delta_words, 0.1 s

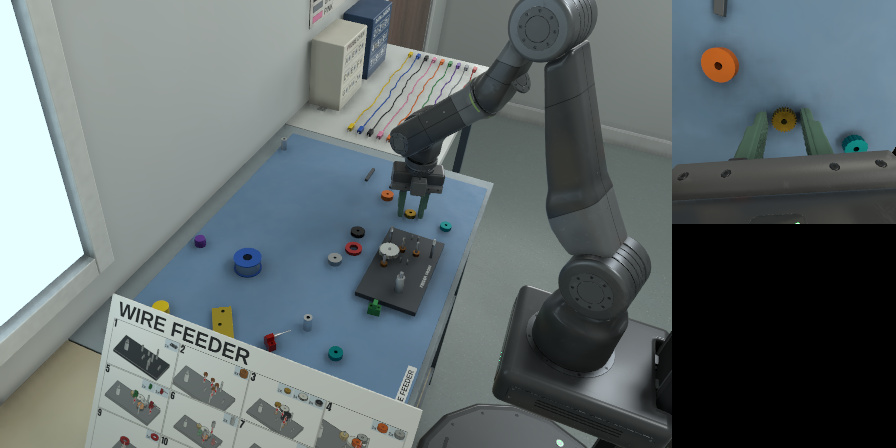R 230 817 1035, 0 100 0, 100 0 -5, 36. Base. Camera 1688, 4 64 77, 100 -7 0

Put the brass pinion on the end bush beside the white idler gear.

R right 0 tipaway 0 close 23 B500500500
